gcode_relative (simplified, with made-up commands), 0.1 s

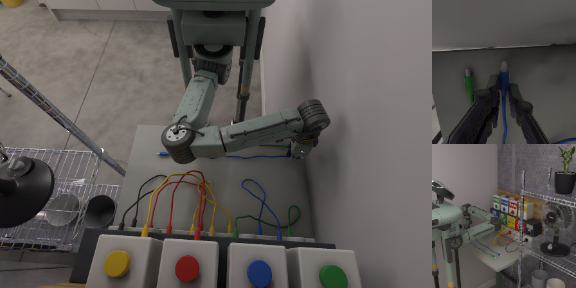R 519 298 50, 1 7 -100, 100 -6 0, 12. Base. Camera 864 55 802, -45 -4 -89, -6 100 -2

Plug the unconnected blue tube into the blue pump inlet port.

G91 G1 X3.9 Y-0.6 Z15.2 A-0.1 B-0.1 C-4.7 S0.0
